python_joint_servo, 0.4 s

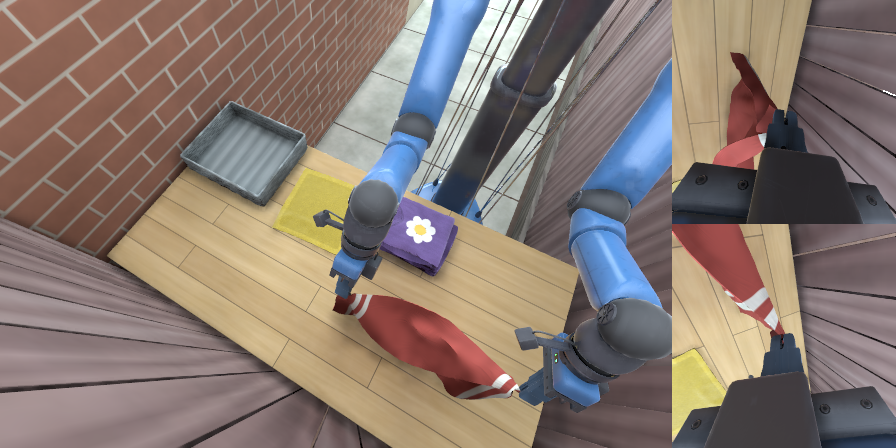R joints -6 36 88 -2 -97 -85, 707 -156 346, 45 1 -89, 89 1 45, 2. L joints 0 35 89 0 -97 90, 704 218 347, 45 0 -89, 89 0 45, 2. Torso joints 807. Base. Camera 828 -82 977, -34 -23 -91, -50 86 -3
right.servo_j([-0.107, 0.631, 1.527, -0.038, -1.687, -1.487])
right.gripper.move(0.002)
left.servo_j([0.002, 0.618, 1.554, -0.004, -1.701, 1.573])
left.gripper.move(0.002)
torso.move(0.807)
base.move(0.000, 0.000, 0.000)

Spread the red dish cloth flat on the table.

right.servo_j([-0.074, 0.665, 1.439, -0.027, -1.554, -1.513])
right.gripper.move(0.005)
left.servo_j([-0.007, 0.654, 1.461, -0.003, -1.564, 1.585])
left.gripper.move(0.003)
